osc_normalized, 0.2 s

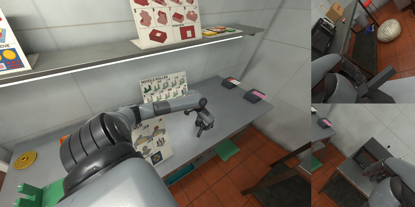R 511 -331 586, 0 0 -100, 100 0 0, 96, tips 17 -13 122, 29 106 123, 6 107 125, -18 107 121. L 594 258 160, 9 4 -100, -37 93 1, 14, tips 16 -31 123, 25 -61 125, 6 -62 124, -14 -42 56. Base. Head 54 43. Camera 99 67 769, 43 60 -68, 81 -58 0

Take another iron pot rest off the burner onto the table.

[0.000, 0.000, 0.000, 0.000, 0.000, 0.000, -1.00, 0.000, 0.000, 0.000, 0.000, 0.000, 0.000, 0.000, 0.000, 0.000, 0.000, 0.000, 0.000, 0.010, -0.020, -0.161, 0.005, -0.001, 0.005, 1.00, 0.000, 0.000, 0.000, 0.000, 0.000, 0.000, 0.000, 0.000, 0.000, 0.000, 0.000, 0.000, 0.000, 0.000, 0.000, 0.000, 0.000]
